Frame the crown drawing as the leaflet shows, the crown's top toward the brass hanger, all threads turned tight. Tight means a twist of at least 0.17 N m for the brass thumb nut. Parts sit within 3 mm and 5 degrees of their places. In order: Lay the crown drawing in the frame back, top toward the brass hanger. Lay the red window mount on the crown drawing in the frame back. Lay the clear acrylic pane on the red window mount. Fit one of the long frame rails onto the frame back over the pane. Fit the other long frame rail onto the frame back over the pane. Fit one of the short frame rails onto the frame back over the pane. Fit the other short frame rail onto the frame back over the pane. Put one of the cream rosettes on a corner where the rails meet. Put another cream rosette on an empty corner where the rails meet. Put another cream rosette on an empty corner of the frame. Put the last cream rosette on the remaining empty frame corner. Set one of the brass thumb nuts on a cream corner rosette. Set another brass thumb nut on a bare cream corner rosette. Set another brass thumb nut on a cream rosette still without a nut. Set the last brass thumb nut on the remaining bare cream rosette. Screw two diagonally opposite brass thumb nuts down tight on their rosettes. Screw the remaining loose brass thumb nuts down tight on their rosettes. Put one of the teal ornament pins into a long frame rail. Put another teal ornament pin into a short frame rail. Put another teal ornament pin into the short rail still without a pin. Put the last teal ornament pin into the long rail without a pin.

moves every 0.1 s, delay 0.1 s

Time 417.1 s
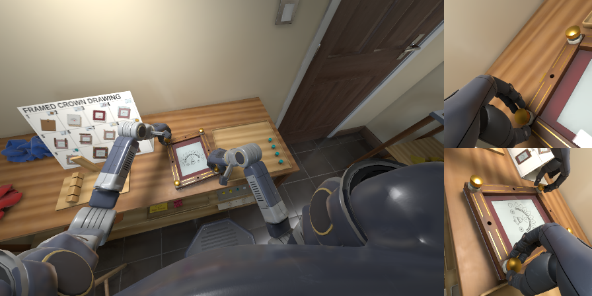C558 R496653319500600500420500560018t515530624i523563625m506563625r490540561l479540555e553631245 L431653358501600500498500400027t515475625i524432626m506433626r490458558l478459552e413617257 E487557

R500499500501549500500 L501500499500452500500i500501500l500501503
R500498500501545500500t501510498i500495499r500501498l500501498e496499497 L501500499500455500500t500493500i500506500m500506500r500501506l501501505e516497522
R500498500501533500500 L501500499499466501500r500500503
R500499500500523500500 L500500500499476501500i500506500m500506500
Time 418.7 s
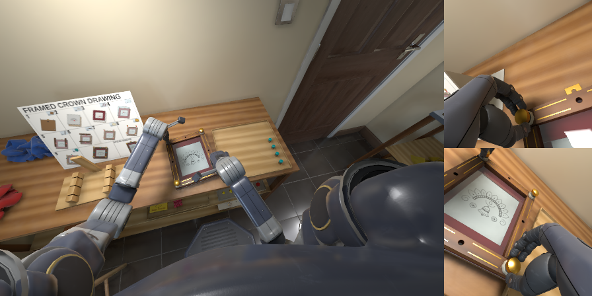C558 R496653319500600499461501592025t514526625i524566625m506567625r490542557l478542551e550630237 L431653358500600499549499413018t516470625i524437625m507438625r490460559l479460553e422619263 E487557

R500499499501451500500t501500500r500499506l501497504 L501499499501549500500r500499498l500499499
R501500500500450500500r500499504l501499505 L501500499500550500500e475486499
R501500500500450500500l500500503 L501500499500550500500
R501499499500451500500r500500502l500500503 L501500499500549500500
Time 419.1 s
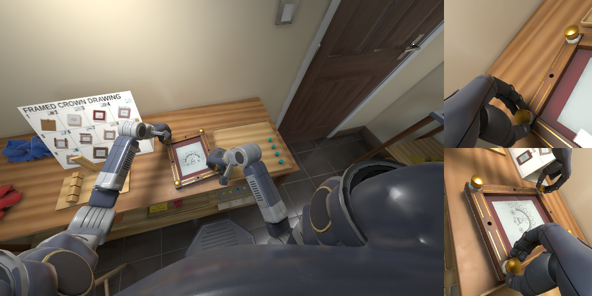C558 R496653319501600500414500551025t515526625i524567625m506567625r491540562l479539556e552631246 L431653358500600500487500401018t516470625i524437625m507437625r490459557l479459552e413616258 E487557

R501499498499450500500r500500502 L502500499500549500500r499499499l500499499
R501500498499449500500t500503500i500498500m500498500r499500504l501500502 L502499498500551500500
R501500499499450500500t500506500i500495500m500495500e517486561 L501499498500550499500
R502500499500452500500 L501500498500548499500r500498499
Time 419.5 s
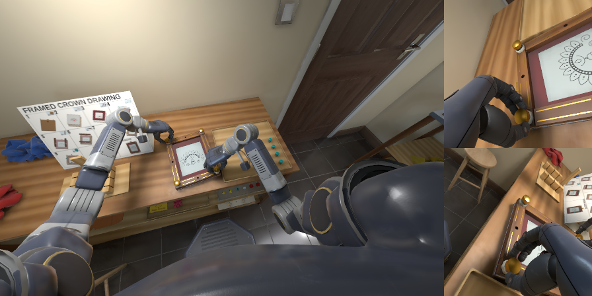C558 R496652319500600501402500478025t515527625i524566625m506567625r490540564l479539559e559630269 L431653358499600499424499436018t516469624i524436625m507437625r490458556l478458551e407606267 E487557

R502500498500468500500t500501500i500495500m500495500 L502499498501533499500t500493498i499504499m500503499r500499500
R501500498500504500500t499502499i499498500m501500500 L501499498501497500500t500499500i500501500m500501500r500501500
R500500498500534500500t500507498i499496499m500498499r500501499l500500499 L501499497500466501500t500501500i500498500m500498500r500501500
R501499498500548500500t500512497i499495498m500496498r500500497l500500497 L500499497500452500500t500502500i500497500m500497500e490530458
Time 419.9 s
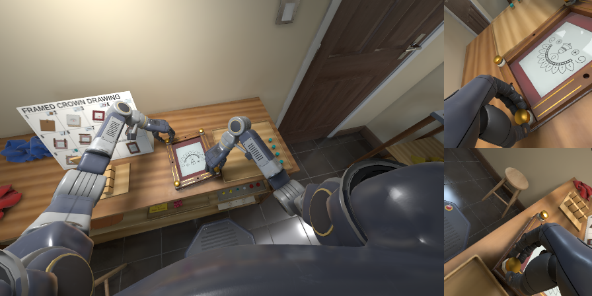C558 R496653318500600500413500450019t515529625i524563626m506563626r490540566l479539560e562627281 L431653357500600500407500462019t515471625i524436625m507437625r490458556l478458551e409599276 E487557

R500499499500552500500t502514496i499494498m500494498 L501500499500448500500t501503500i500496500m500497500e503532461
R500500499500552500500i499495498r500500497 L501500500501448500500
R500499500500552500500t504513496r500500497l501501498 L500499500501448500500
R500499499500552500500m499494497l501501498 L500498500500449500500r500501503l500501501
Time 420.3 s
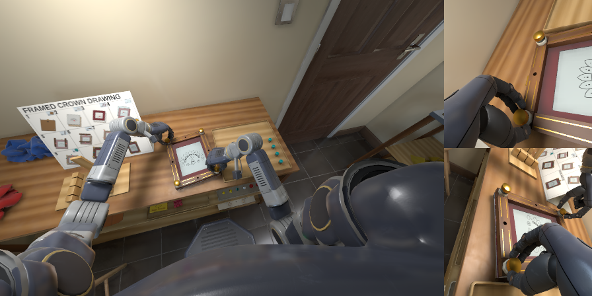C558 R496653319500600500403500524017t514531624i524563625m507563626r490540563l479539557e556632257 L431653358500600500459500409026t515473625i524433626m507433625r490458556l478458551e409612261 E487557

R500499499501551500500i499494498r500500497l501501498 L500499500500449500500l501502505
R500499499501550500500r500501497l500500498e489493465 L501499500500449500500r500501507l500502504
R500499499501549500500e486494475 L501499500500450501500i499501500l501502504
R500499500501548500500t502512497m500494498r500501497l500500498 L501500500500452501500t499494500i499506500m500506500r500500507l501501505
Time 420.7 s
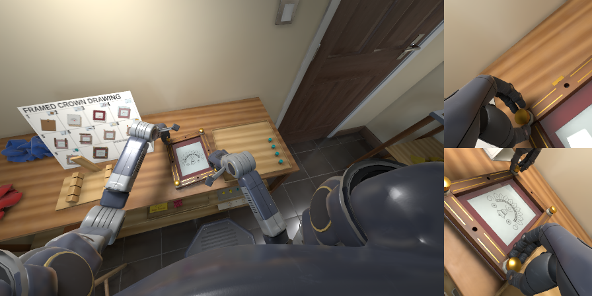C558 R496653319500600499445501584017t515531624i524563625m506563625r490540560l479540554e550630238 L431653358501600500533500406026t516474625i524432626m507433625r490460561l478460555e418619258 E487557

R500498500501542500500e495501506 L500500499500458501500r500500504
R500499500501537500500 L500500499499463501500i500506500
R501500499500534500500r500501499l500501498e482501508 L501499499499466501500t501497499i500501499m499502499
R501499500500522500500 L501499499500478500500t502492498i500503499m499503499r500500499
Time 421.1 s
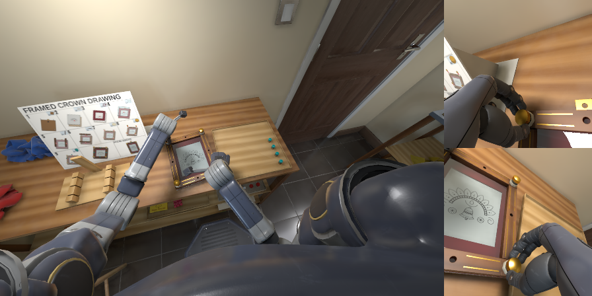C558 R496653319500600500504500600017t515530624i524562625m506562625r490541557l478541552e546630238 L431653358500600500581500442019t514471625i524437626m507437626r490460566l479461559e426618268 E487557

R500498500500509500500 L501499499500492500500t503488496i499504498m499505497r500500497l500500498
R501499499r500501499 L500499499l501500497
R501499499 Lt502491498m500505498r500500497
R501499499500498500500t502512497i499495499m500496498 Li499505499r500500497l501499497
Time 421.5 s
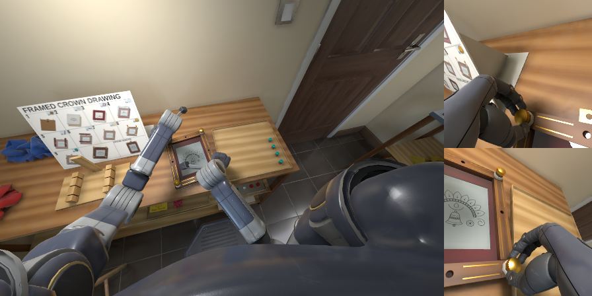C558 R496653319500600500518500598017t515530625i524562625m506562625r490542557l478541551e541629237 L432653358500600500588500453018t515470624i524437625m506437625r490460564l479461558e429616272 E487557

R501499499500487500500t501505499i500498500m500498500e514502502 L500499499500512500500m500504499r500500497
R500499499500473500500t500499500i500501500m500501500r500499501e515500493 L500499499500527500500r500500497l500500498
R500499499500464500500t499498500i500502500m500502500e510498487 L501499499500536500500r500500497l500500498
R500500498500458500500t499497500i500503500m500504500 L501499499500542500500
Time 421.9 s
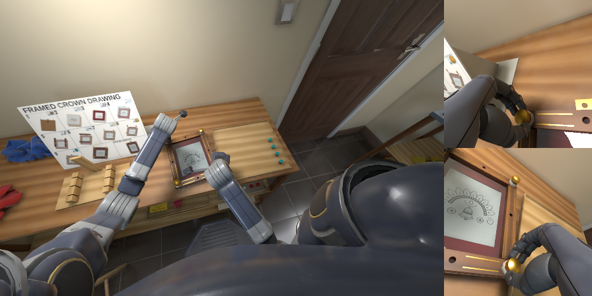C558 R496653319500600500498500600019t516529625i524563626m506563625r490542556l478542551e544629236 L431653358500600500578500437018t516470625i524437625m506438625r490460560l479460555e426617268 E487557

R501500499500453500500t499497500i500503500 L501500499501547500500
R501499500501450500500m500502500 L501500499501550500500t499491498r500499498l500499499e479499481
R501499500501449501500i500501500r500500501l500499501 L501499499500551500500t499490497l500499499
R500500499500449500500r500499504 L501499499500551500500t500488497i499506498m500505498l500499499
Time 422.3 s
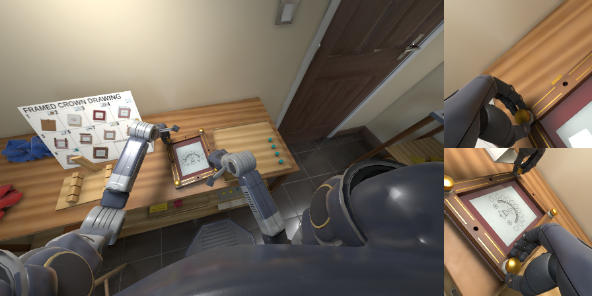C558 R496653319500600500435500576025t515526625i524567626m506566625r490541557l478542551e549630238 L431653358500600500521500402018t516470625i524437626m506438625r490460558l479460553e419620258 E487557

R500500499500449500500l500499504 L501500499500551500500i499507498m500506498r499499499l500499499
R501500499499449500500r500499507 L500500499500551500500l500499499
R501500498499448500500t500501500l501499506e530494567 L501500499500552500500r500499499
R502500498499447500500t500507500i499494500m501495500r500500505l501499506 L501500499500553499500r500499499
